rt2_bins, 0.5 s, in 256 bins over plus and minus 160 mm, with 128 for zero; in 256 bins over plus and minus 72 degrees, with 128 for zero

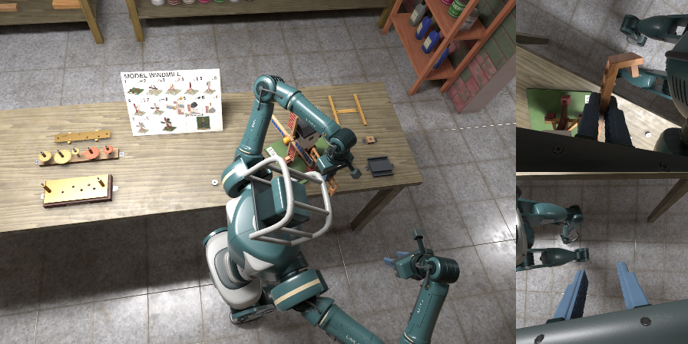R 343 -250 394, 1 40 -92, 100 -1 1, 38. L 296 80 382, 0 -7 -100, -100 0 0, 9. Base. Camera -228 -301 1472, 25 40 -88, 91 -41 7

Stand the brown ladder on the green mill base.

0 128 128 128 128 128 128 166 128 128 128 128 128 128 254 119 145 110
